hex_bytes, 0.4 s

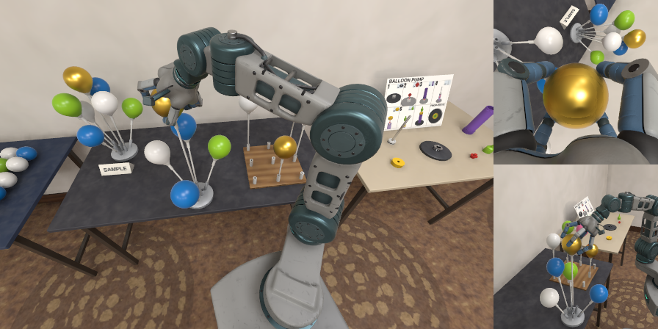R -230 321 527, -57 68 47, 2 -56 83, 90, tips 0 -54 157, 54 0 158, 0 54 158, -54 0 158. Base. Camera 1565, 0 75 66, 100 0 0

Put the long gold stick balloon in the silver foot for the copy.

7C079C876800800800887800800800800800800800800800800800800800800800
